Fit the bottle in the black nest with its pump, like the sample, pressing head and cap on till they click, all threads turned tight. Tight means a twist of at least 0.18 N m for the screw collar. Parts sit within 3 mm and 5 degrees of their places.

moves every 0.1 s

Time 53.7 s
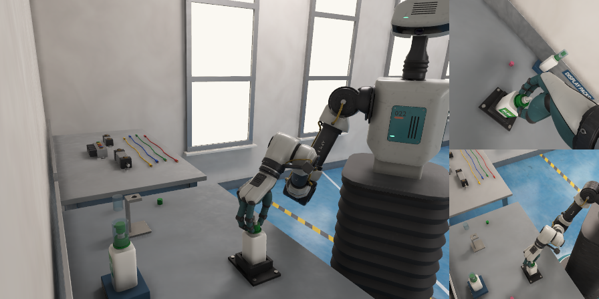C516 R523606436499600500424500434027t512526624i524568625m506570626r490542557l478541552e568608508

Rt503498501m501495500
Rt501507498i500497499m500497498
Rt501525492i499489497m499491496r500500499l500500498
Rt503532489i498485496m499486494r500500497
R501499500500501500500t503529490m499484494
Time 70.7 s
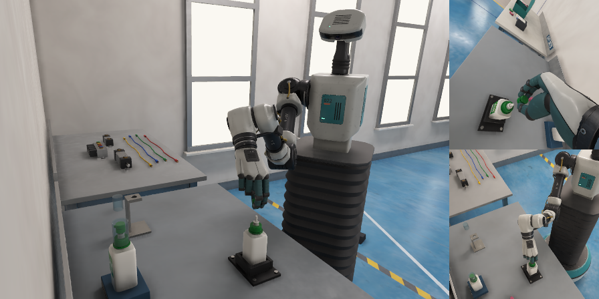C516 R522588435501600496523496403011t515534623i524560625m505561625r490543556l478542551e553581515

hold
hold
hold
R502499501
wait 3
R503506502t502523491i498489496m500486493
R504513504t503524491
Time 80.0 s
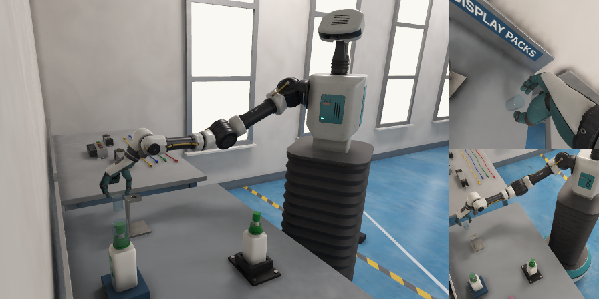C516 R402623518498600499407498462050t515515624i523579625m507579626r490541566l479540559e500573560

R502513500
R502506500
hold
hold
Rt500506500i500494500m500494500
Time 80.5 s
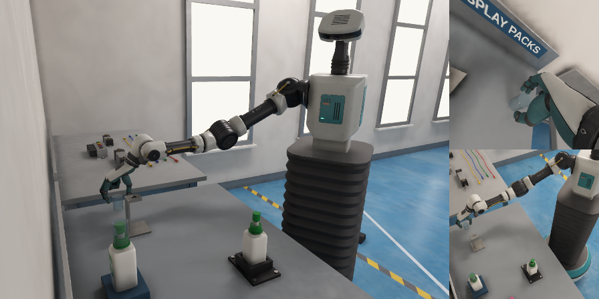C516 R402627518498600499407497462050t515515624i523579625m507579626r490541566l479540559e501573558

Rt500512500i500488500m500487500
Ri500488500m500487500
Rt500509500i500494500m500494500
Rt500499500i500499500m500498499
Rt501507498i500497499m500496498r500500499l500500499
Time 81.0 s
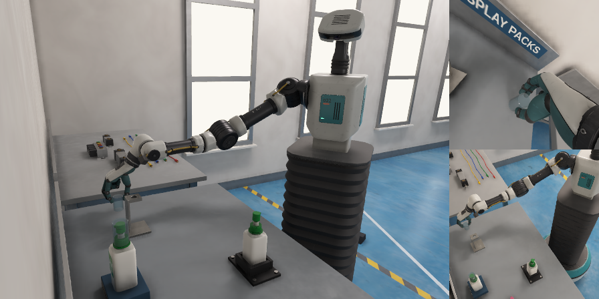C516 R402627518498600499407497462031t515523625i524569626m507569626r490541566l479540559e501573558

Rt501514496i499493498m499491497r500500497l500500497
Rt502520494i499491497m499490496
Rt501518495r500500497
Rt501519495i499490497m500489496r500500497l501500498
R503497501i499490498l501501498
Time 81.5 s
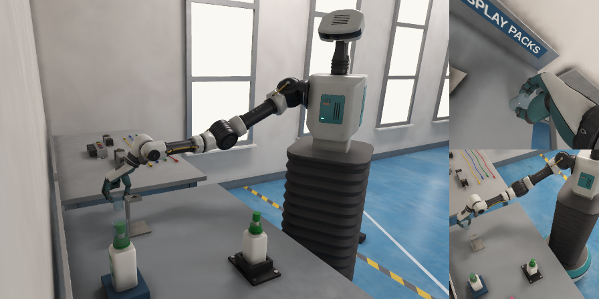C516 R402627518498600499407497462028t515524624i524567625m506568625r490540562l479540556e501573558

Rr500500497l501501498
Rl500500498
Rr500501497l500500498
hold
Rr500501498l500501498
R502497502
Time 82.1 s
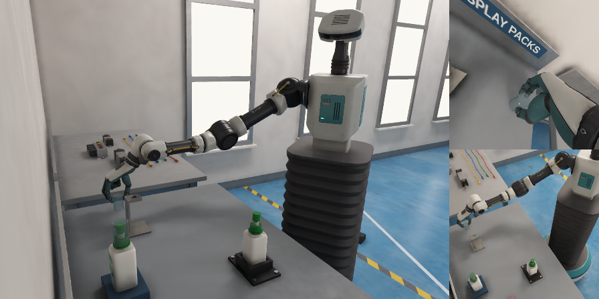C516 R403627518498600499407497462028t515524624i524567625m506568625r490541557l479541552e501573558

hold
Rm500490497r499501499l500501499
hold
hold
R503492500
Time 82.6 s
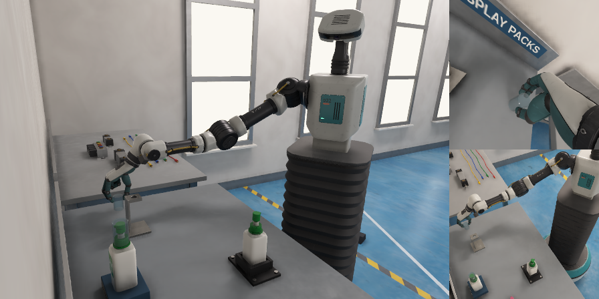C516 R402627518498600499407497462028t515524624i524567625m507568625r490542556l478542551e501573559

R504486500
R509481498500497501500
R516479495500494500500
R527479491500490500500
R536477487500488500500
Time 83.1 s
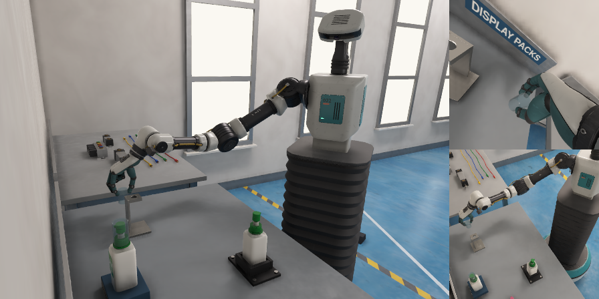C516 R410618516497600499412497453028t515524624i524567625m507568625r490542556l478542551e502578567

R544478484500486500500
R547477482500485499500
R549477480500483499500
R549477479500483499500
R549478477500483499500
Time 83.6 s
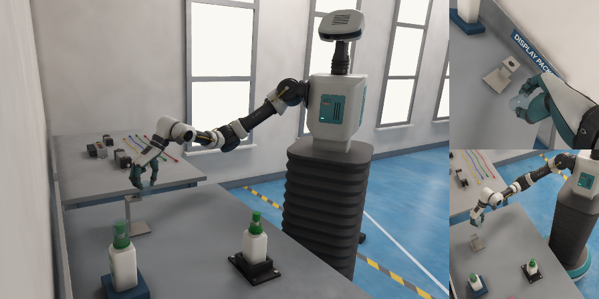C516 R434608507497600498428497431028t515524624i524567625m507568625r490542556l478542551e504583581

R548478475500484499500
R547479474499484500500
R547479472499483500500
R545480471500483499500
R544479469500484499500
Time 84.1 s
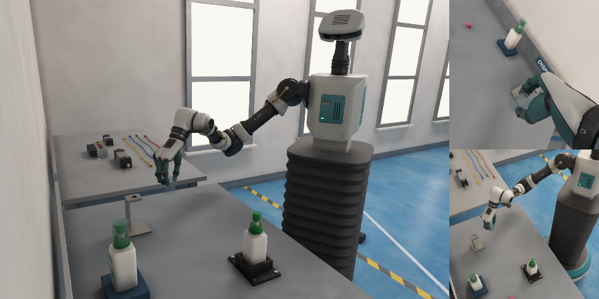C516 R458598495498600498450497413028t515524624i524567625m507568625r490542556l478542551e507587578

R544480467500484499500
R543481467500484500500
R541482466500484500500
R541482464500484500500
R540482463500484499500
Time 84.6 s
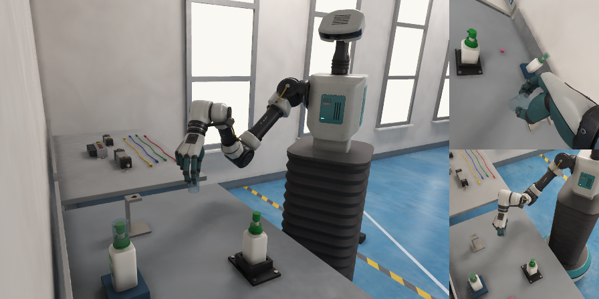C516 R477590480499600497474497404028t515524624i524567625m507568625r490542556l478542551e517592556

R539483462500484499500
R538484461500483500500
R538485460500483500500
R538486460500484500500
R538486459499484500500
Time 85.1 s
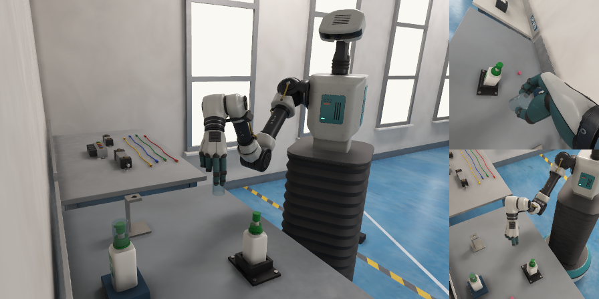C516 R499583458500600497505497400028t515524624i524567625m507568625r490542556l478542551e532588531

R538488459499484500500
R537490460500484500500
R537493461500485500500
R537496462499485500500
R530500471499488500500
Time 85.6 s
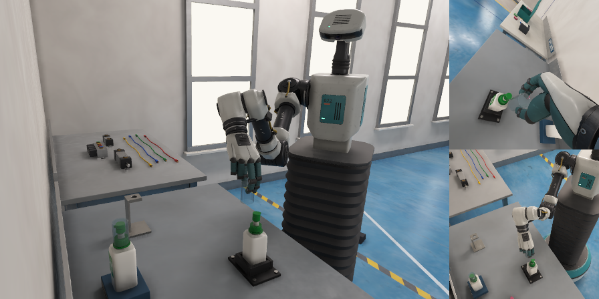C516 R518580439501600497532497405028t515524624i524567625m507568625r490542556l478542551e545578515

R521502481499492500500
R512502491500496500500
hold
hold
hold
hold
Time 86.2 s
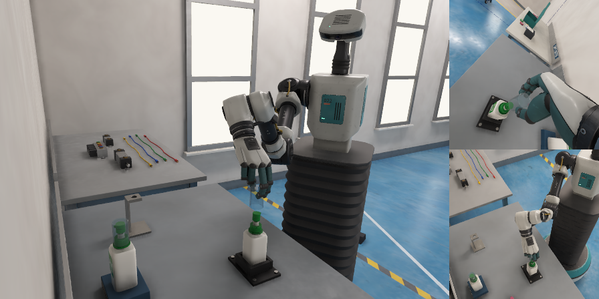C516 R523581436502600497537497407028t515524624i524567625m507568625r490542556l478542551e549576512

hold
R501499500
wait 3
R503505502
R504512502
R504520502
R503524501
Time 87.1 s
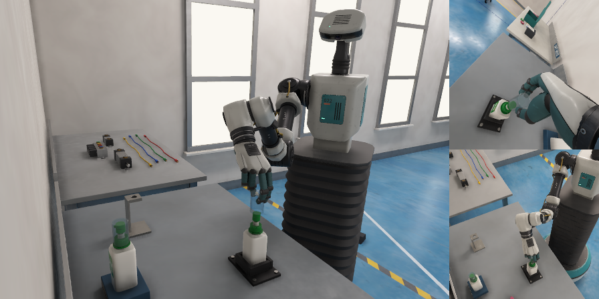C516 R523586436502600497537497407028t515524624i524567625m507568625r490542556l478542551e550578514

R502526501
R501522501
R501517500
R502512500
R502506500
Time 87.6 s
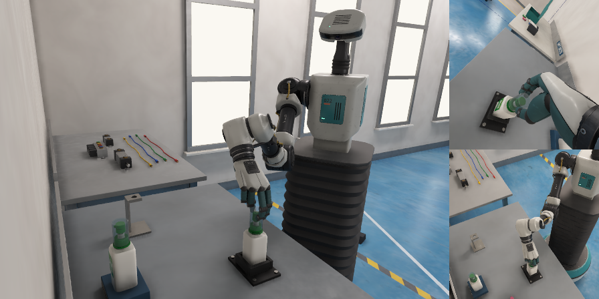C516 R523597436502600497537497407028t515524624i524567625m507568625r490542556l478542551e551583517

hold
hold
hold
R501504501t504531489i497484495m499484494r500501500
R501510501t506543480i496478491m499478490
R502514501t506544479i497477491
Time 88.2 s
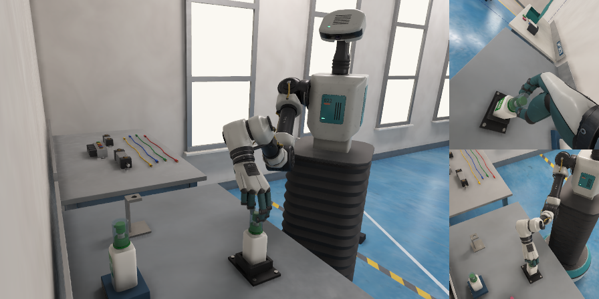C516 R523598436501600497537496407027t515525624i523567625m507567625r490543556l478542551e551584517

R501518501t506544479m498477490
R502517501t505544479m498477489
R502516500
R502509500
R502502501
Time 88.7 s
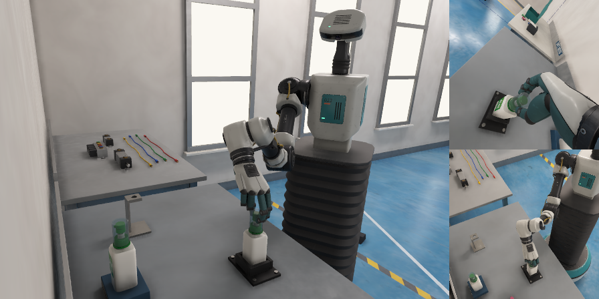C516 R523599436501600496537496407026t515525624i526565625m510567625r490543556l478542551e552584517

R502496501
R502491501t506543480i495479492m495477490
R502490501t506542481i495480493m495478491
Rt506539484i495482494m497480492
Rt505538485
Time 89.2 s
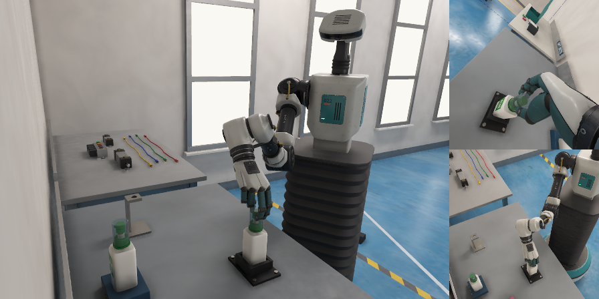C516 R523596436502600497537497407026t515525624i524566625m505567625r490543556l478542551e551583517

Rt504536486i497482494m500482492
Rt504535487i497483494m499482493
R501500500t503533488i498484495m500483493
R501503501
R501505501t501517496i499492498m500491497
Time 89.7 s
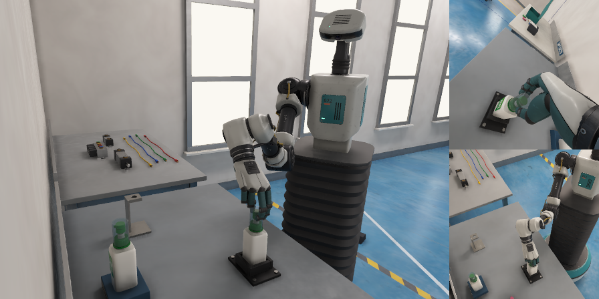C516 R523597436502600497537497407027t515524624i525566625m507567625r490543556l478542551e551583517

Rt500501500i499500500m499500500
Rt500498500i499503500m499502500
Rt500497500i500505500m499504500
Rt501495500i500507500m499507500r500499502l500499501
Rt501497500i500506500m500506500r500498504l501497503
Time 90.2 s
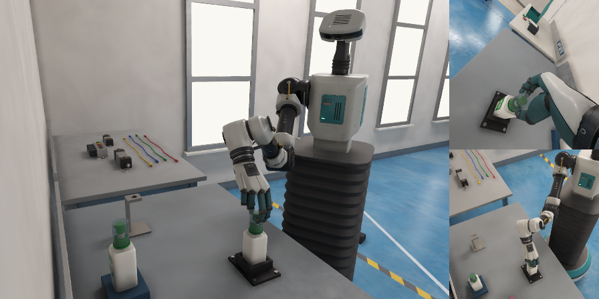C516 R523598436502600497537497407036t514520624i524571625m505571625r490543557l478542551e551584517

Rt501499500i500503500m501502500r500499503l500499504
Rt500501500r500499507l500499503
R502495500t500490500i500511500m501511500l500501504
R502489500r500499505l501499504
R502479500r500500502l501499504
